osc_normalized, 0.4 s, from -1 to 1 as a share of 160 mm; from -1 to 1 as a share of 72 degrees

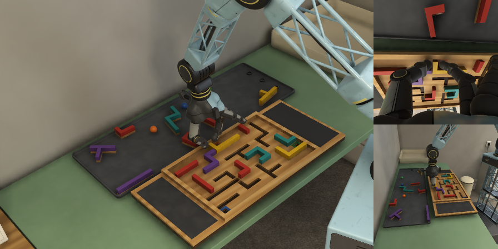R 662 -150 77, -6 -8 -100, -35 -93 9, 18, tips 0 -21 176, 30 123 158, 0 19 179, -30 122 159. Base. Camera -21 1083 1231, 42 -67 -61, -88 -48 -7

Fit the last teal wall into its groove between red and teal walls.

[0.535, -0.221, 0.048, -0.003, -0.008, -0.063, 0.72, 0.000, -0.014, 0.001, 0.000, 0.000, 0.000, 0.000, 0.013, -0.003, 0.000, 0.009, -0.008, 0.000, 0.000, 0.000]
